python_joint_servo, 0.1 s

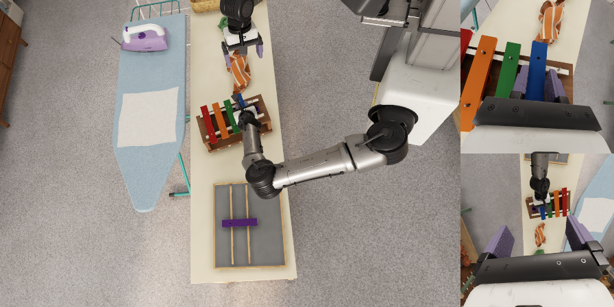R joints 108 9 -81 76 113 -93 127, 515 69 601, -6 25 -97, 82 57 10, 94. L joints 73 31 -109 89 22 -10 -123, 590 40 184, 48 -68 -56, -82 -58 0, 31. Torso joints 493. Base. Camera 190 682 1483, 27 -30 -92, -93 -32 -17
right.servo_j([1.888, 0.149, -1.410, 1.325, 1.971, -1.615, 2.212])
right.gripper.move(0.094)
left.servo_j([1.267, 0.538, -1.909, 1.548, 0.386, -0.182, -2.152])
left.gripper.move(0.031)
torso.move(0.493)
base.move(0.000, 0.000, 0.000)

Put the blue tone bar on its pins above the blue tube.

left.servo_j([1.261, 0.532, -1.915, 1.530, 0.382, -0.163, -2.155])
left.gripper.move(0.020)
